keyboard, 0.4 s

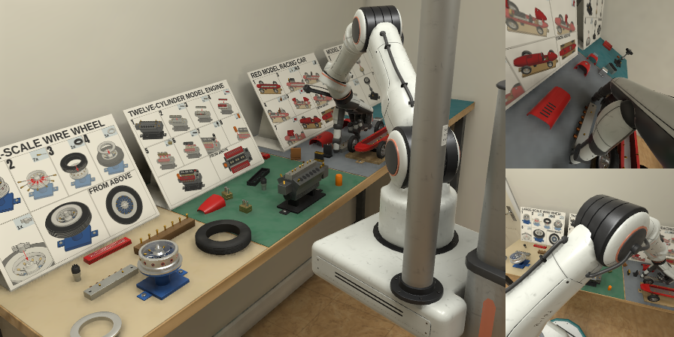R 304 621 1722, 0 100 0, 61 0 79, 93, tips 21 -11 176, 22 145 177, 9 62 105, -14 57 94, -31 56 85. Base. Camera 641, -2 38 92, 100 5 0

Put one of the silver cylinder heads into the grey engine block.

> a3 r2 s3 x24 thumb 0 11 2 index 0 -13 2 middle 0 0 -2 ring 0 0 -3 little 0 0 -2
